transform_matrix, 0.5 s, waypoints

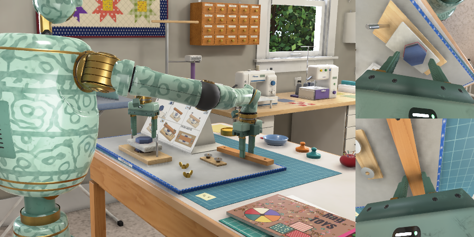R 565 -467 44, 1 0 -100, 96 -28 1, 35. L 405 -113 101, 1 0 -100, -13 99 0, 76. Base. Camera -866 -1137 484, 81 55 -20, 57 -82 1
right matrix: 0.283 0.959 0.006 0.565 0.959 -0.283 0.001 -0.467 0.003 0.005 -1.000 0.044; gripper: 0.035
left matrix: -0.992 -0.127 0.011 0.405 -0.127 0.992 0.001 -0.113 -0.011 0.000 -1.000 0.101; gripper: 0.076
base: 0.000 0.000 0.000

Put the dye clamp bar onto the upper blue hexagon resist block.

right matrix: 0.314 0.950 0.007 0.472 0.949 -0.314 0.008 -0.401 0.010 0.004 -1.000 0.107; gripper: 0.024
left matrix: -0.859 -0.512 0.013 0.431 -0.512 0.859 0.003 -0.046 -0.013 -0.004 -1.000 0.141
